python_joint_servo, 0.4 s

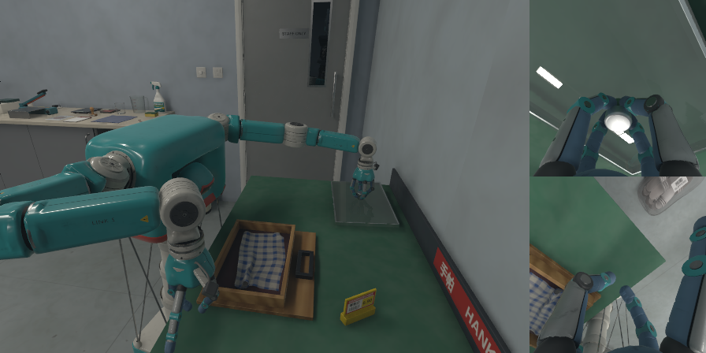R joints 61 95 -50 120 101 -89 -149, 373 -402 170, 1 0 -100, -98 -19 -1, 12, tips 0 -13 123, 96 0 109, 0 13 123, -94 0 110. L joints 77 44 -68 28 -93 84 14, 622 442 50, 0 1 -100, 96 27 0, 15, tips 0 12 122, 11 0 122, 0 -16 123, -17 0 123. Torso joints 393. Base. Camera 641 -737 604, -33 86 -39, 93 36 0
right.servo_j([1.066, 1.656, -0.875, 2.098, 1.770, -1.558, -2.596])
right.gripper.move(0.012)
right.move_thumb(0.000, -0.013, 0.123)
right.move_index(0.096, 0.000, 0.109)
right.move_middle(0.000, 0.013, 0.123)
right.move_ring(-0.094, 0.000, 0.110)
left.servo_j([1.338, 0.761, -1.180, 0.486, -1.627, 1.474, 0.251])
left.gripper.move(0.015)
left.move_thumb(0.000, 0.012, 0.122)
left.move_index(0.011, 0.000, 0.122)
left.move_middle(0.000, -0.016, 0.123)
left.move_ring(-0.017, 0.000, 0.123)
torso.move(0.393)
base.move(0.000, 0.000, 0.000)

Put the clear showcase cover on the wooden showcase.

right.servo_j([1.065, 1.658, -0.875, 2.099, 1.770, -1.557, -2.596])
right.gripper.move(0.013)
right.move_thumb(0.000, -0.012, 0.123)
right.move_index(0.097, 0.000, 0.108)
right.move_ring(-0.096, 0.000, 0.108)
left.servo_j([1.389, 0.908, -1.166, 0.809, -1.608, 1.583, 0.451])
left.gripper.move(0.000)
left.move_thumb(0.000, -0.010, 0.106)
left.move_index(-0.022, -0.001, 0.094)
left.move_middle(-0.001, 0.021, 0.094)
left.move_ring(0.019, -0.001, 0.095)
